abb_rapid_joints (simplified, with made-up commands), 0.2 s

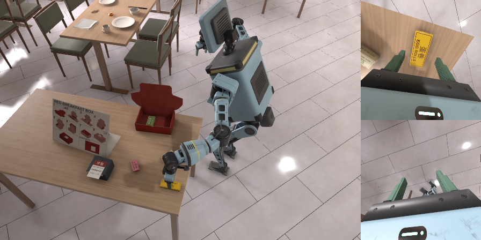R joints 124 63 -88 126 84 -96 -83, 444 -298 154, 15 -12 -98, -56 -83 2, 76. L joints 126 120 -98 69 88 -86 -35, 100 812 77, 0 1 -100, -28 96 1, 78. Torso joints 371. Base. Camera -282 1401 1410, 31 -58 -76, -88 -48 0
T_ROB_R: MoveAbsJ [123.8,62.7,-87.9,126.1,84.2,-95.9,-83.3], v10, fine, tool0;
T_ROB_R: g_MoveTo 76.3;
T_ROB_L: MoveAbsJ [125.6,120.4,-97.5,69.3,87.8,-86.5,-34.7], v10, fine, tool0;
T_ROB_L: g_MoveTo 78.0;
Set_torso [371.3];
Set_base [0.0,0.0,0.0];

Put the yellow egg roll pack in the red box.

T_ROB_R: MoveAbsJ [123.8,62.7,-87.9,126.1,84.2,-95.8,-83.4], v10, fine, tool0;
T_ROB_L: MoveAbsJ [125.6,120.4,-97.5,69.4,87.8,-86.5,-34.6], v10, fine, tool0;
Set_base [-0.1,0.1,0.0];
